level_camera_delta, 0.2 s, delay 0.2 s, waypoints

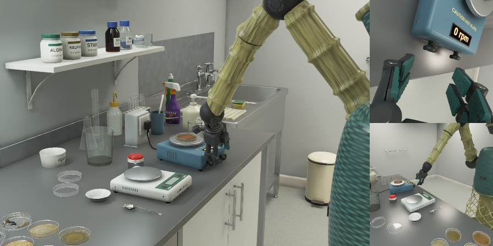R 133 575 1766, 15 81 57, 53 -55 64, 66. Camera 671, 0 25 97, 100 -1 0

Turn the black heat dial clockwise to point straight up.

R504515490502499496500
